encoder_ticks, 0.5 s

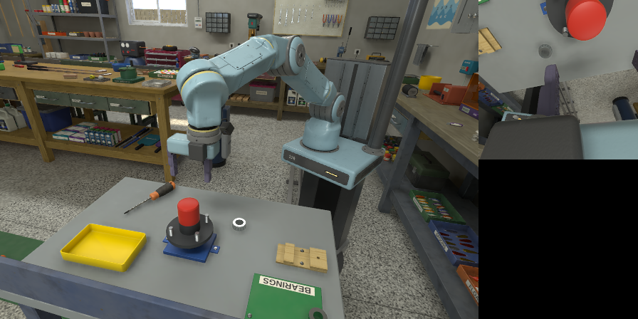R joints -3 55 11 48 -37 92 -46, 735 78 211, 0 0 -100, 49 -87 0, 72. Torso joints 578. Camera 1024 470 505, -63 -63 -46, -72 70 3
2019,2677,2173,2598,1630,3094,1525,72,578

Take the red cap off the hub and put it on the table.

2024,2702,2182,2620,1642,3027,1528,72,578
